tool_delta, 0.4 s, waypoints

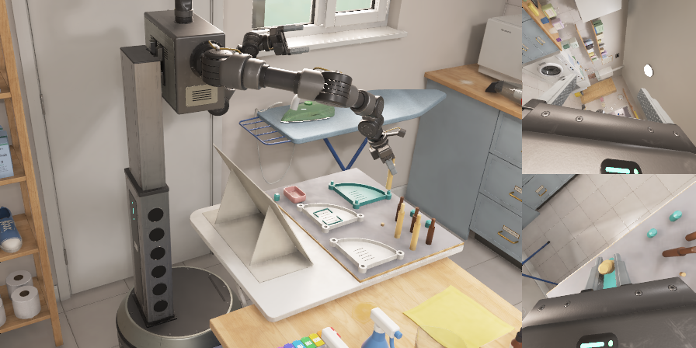R 518 978 1837, 50 87 4, 9 0 -100, 19. L 188 612 2192, 95 -20 -22, -28 -84 -47, 110. Base. Camera 2010, 2 48 87, 100 -4 0

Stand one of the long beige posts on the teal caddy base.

R497498517500499501481 L500499500500500502500 B500500500
